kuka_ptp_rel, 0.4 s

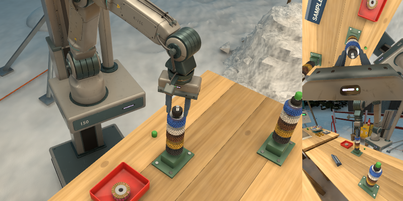R joints 3 17 23 90 -7 75 -112, 529 131 240, 0 0 -100, -73 -68 0, 41. Torso joints 417. Camera 1070 -262 869, -65 37 -67, 49 87 0

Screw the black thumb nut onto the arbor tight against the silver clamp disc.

PTP_REL {A1 4.06, A2 0.44, A3 5.11, A4 0.17, A5 -1.35, A6 0.05, A7 -31.95}
GRIP(0.6)
